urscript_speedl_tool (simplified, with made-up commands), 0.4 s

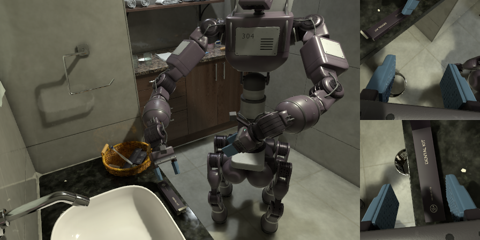R -88 676 833, 29 77 -56, -88 -1 -47, 66. L 151 538 806, -71 63 32, 40 -1 92, 63. Camera 771, -3 46 89, 100 6 0

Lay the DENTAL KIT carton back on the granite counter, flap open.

right: speedl(in_tool([0.022, -0.060, -0.144, 0.00, 0.00, 0.00]), a=5)
right: rq_move(76)
left: speedl(in_tool([0.000, 0.000, 0.000, 0.00, 0.00, 0.00]), a=5)
left: rq_move(85)
